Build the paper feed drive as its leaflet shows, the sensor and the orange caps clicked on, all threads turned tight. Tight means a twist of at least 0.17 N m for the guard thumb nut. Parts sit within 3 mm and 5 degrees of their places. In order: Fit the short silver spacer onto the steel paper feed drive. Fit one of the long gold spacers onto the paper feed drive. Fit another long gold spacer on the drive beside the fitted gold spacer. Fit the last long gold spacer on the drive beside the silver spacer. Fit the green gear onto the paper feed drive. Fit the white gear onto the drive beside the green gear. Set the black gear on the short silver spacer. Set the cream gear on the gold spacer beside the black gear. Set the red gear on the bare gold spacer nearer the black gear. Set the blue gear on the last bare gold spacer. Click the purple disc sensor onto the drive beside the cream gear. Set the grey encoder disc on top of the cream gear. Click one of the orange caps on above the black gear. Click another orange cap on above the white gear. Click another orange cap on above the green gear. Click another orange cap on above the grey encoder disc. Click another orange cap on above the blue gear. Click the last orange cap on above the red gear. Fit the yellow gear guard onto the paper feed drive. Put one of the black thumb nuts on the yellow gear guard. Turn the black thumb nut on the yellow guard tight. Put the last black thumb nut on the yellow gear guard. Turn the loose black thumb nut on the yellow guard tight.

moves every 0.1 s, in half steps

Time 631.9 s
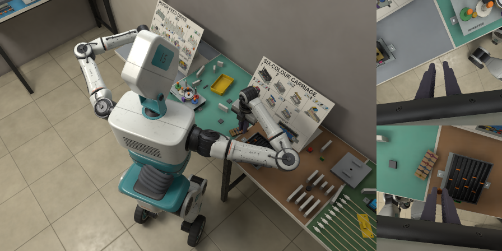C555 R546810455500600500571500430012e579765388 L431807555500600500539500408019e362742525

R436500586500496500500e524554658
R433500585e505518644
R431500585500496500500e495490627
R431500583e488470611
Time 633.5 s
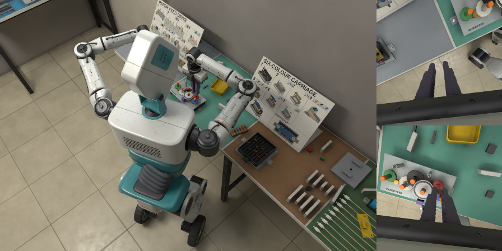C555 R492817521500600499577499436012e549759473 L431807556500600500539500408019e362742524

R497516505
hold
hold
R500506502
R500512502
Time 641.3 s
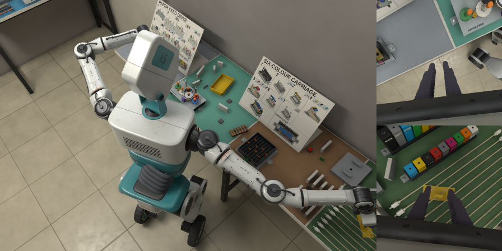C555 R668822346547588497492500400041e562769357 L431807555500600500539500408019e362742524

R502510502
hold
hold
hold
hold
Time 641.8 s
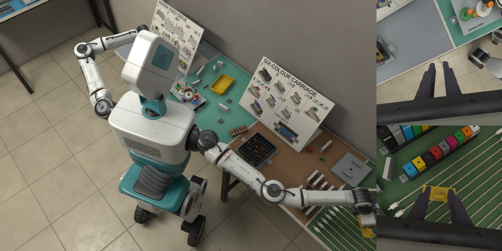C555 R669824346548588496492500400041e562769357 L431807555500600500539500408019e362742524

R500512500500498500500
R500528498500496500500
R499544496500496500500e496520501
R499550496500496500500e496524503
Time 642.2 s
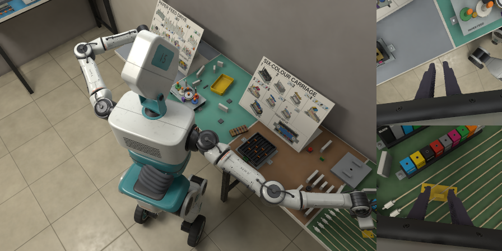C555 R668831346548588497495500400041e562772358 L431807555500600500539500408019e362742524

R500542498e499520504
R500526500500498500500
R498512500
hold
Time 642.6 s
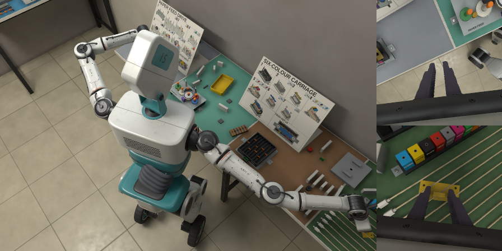C555 R668836346548588498496500400041e562775358 L431807555500600500539500408019e362742524

hold
R500500500500500500460
hold
hold
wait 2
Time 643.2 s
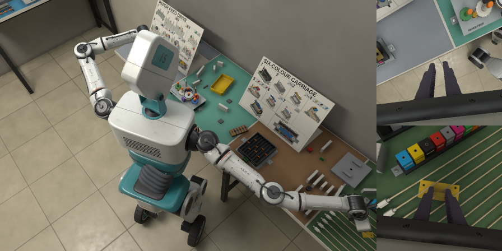C555 R668836346548588498496500400027e562775358 L431807555500600500539500408019e362742524

hold
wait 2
R500486500
R500470500
R500446500
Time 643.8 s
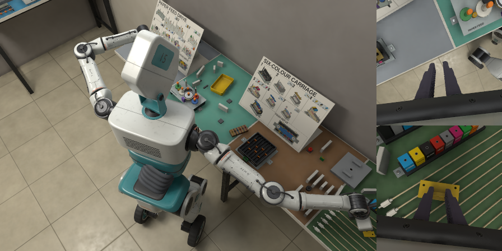C555 R668832346548588498496500400027e562773358 L431807555500600500539500408019e362742524

R499422504
R489410516
R478410531e482480479
R462428553500496500500
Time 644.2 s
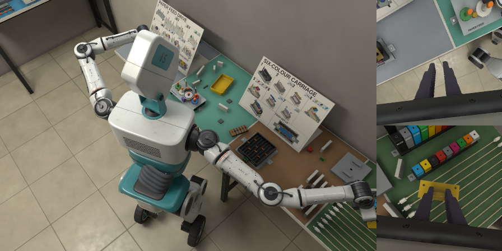C555 R665812351548588498497500400027e559768355 L431807555500600500539500408019e362742524

R450452573500492500500
R439478584500492502500
R436494588502490502500e462510471
R437502590502490502500e471514479
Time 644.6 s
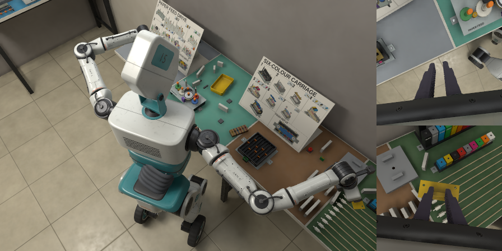C555 R652808369549587501503499400027e550768347 L431807555500600500539500408019e362742524

R435504591502490502500e476512484
R435504591502490502500
R435504591500490502500
R435502593501490504500
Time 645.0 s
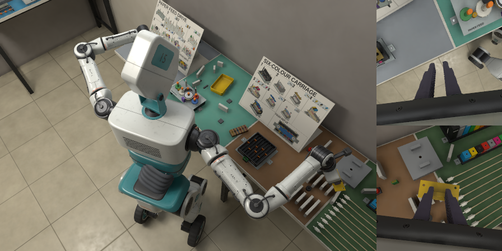C555 R638808388549587504510499401027e546769344 L431807555500600500539500408019e362742524

R437502592503490504500e502504502
R437502590502492502500e507508505
R435504591500492502500e511502506
R435502593500490502500e518496511
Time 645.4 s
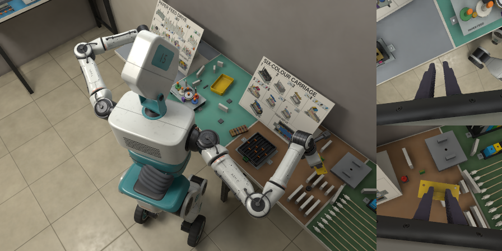C555 R625808406548587507515499401027e547769345 L431807555500600500539500408019e362742524

R437502590500490502500e529496521
R437502590500490502500e533498522
R437502590502490502500
R436500588500490502500
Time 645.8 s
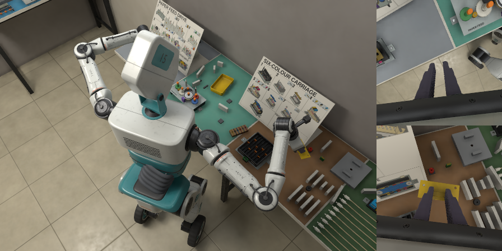C555 R609808428547588511523500403027e554768350 L431807555500600500539500408019e362742524

R436498588500490502500
R434502587500492502500
R433502585500492500500
R431500583500490500500
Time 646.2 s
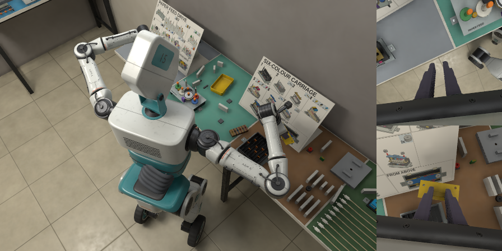C555 R595808447546588514530499404027e566765362 L431807555500600500539500408019e362742524

R427500582502490502500
R424500579502490502500
R423500575500490500500
R420500571500490500500
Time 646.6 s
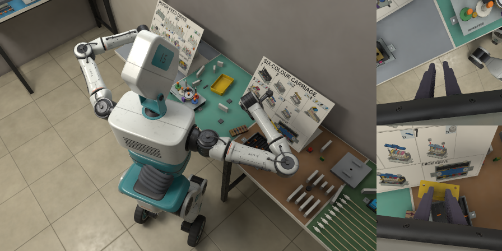C555 R580808462545587517536500407027e577763382 L431807555500600500539500408019e362742524

R419500571500492502500e532488616 Le500498500
R416500568500492502500
R415500566500490500500
R413502566500490500500
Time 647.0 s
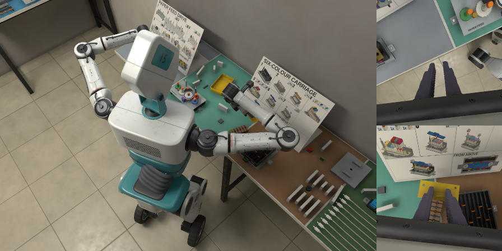C555 R559808479544587520543500410027e582761409 L431807555500600500539500408019e362741524

R413500566500490502500e486472623
R413500566500490502500e472446614
R413500566500490502500e460434606
R413500566500490502500e449434600
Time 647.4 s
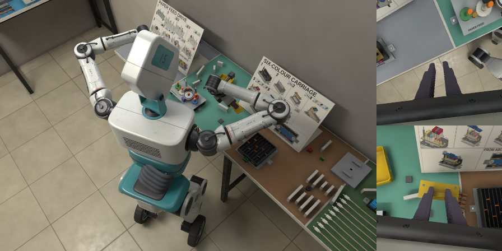C555 R539808493542588523549499413027e576751436 L431807555500600500539500408019e362742524

R413498566500490502500e443438591
R413498564502490502500e434452587
R415500564502490502500e435474580
R415500566500490502500e432488577
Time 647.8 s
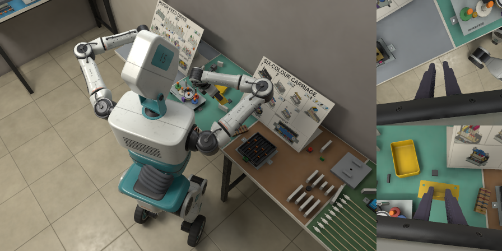C555 R523808506541588526554500416027e562741456 L431807555500600500539500408019e362742524

R413500566500490502500e427496574
R413500566502490500500e426500568
R413500566502490500500e424502560
R413500566502490502500e423504552
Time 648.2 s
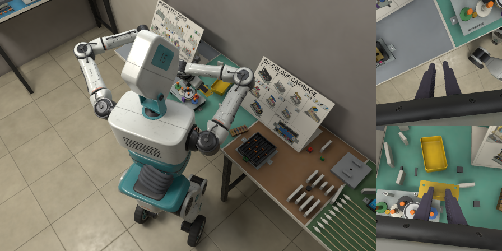C555 R501808522539588528560499420027e545740471 L431807555500600500539500408019e362741524

R415500566502490502500e422506546
R420504561502492502500
R429508553500492502500
R453510538
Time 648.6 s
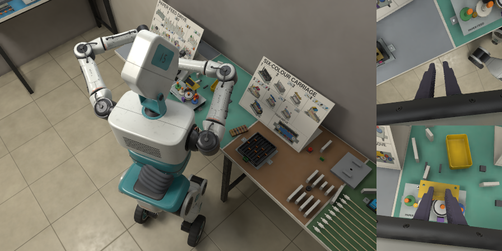C555 R484809534537588530564499423027e527742480 L431807555500600500539500408019e362741524

R474510522
R490508510
hold
hold
hold
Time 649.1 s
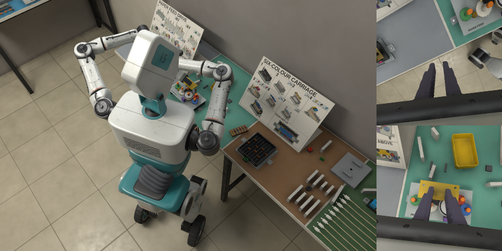C555 R482811536537588531564500424027e524743482 L431807555500600500539500408019e362741524

R502504500
R502508500
R502510500
R500512500
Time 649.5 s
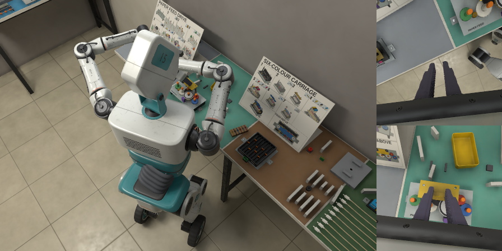C555 R482812536536588531564500424027e524744482 L431807555500600500539500408019e362741524

R500512500
R500510500
R500506500
hold
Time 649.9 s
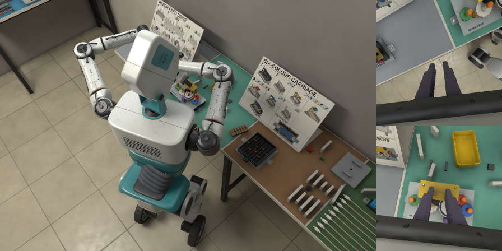C555 R482814536537588531564500424027e524745482 L431807555500600500539500408019e362741524

hold
R500506500
R500512500
R500512500
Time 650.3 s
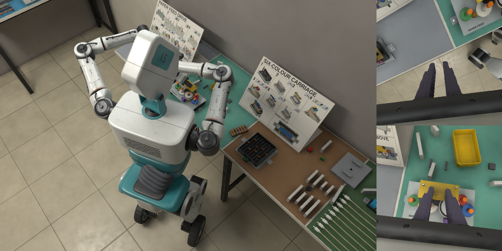C555 R482816536537588531564500424027e524746482 L431807555500600500539500408019e362741524

R500508500500500500510
R500504500500500500506
hold
hold
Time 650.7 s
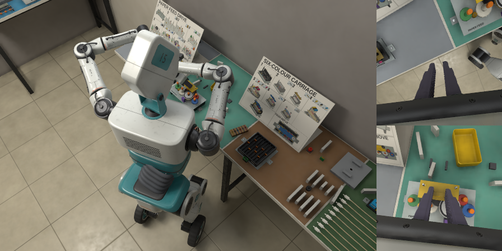C555 R482817536537588531564500424034e524746482 L431807555500600500539500408019e362741524

hold
hold
hold
hold
R502488500
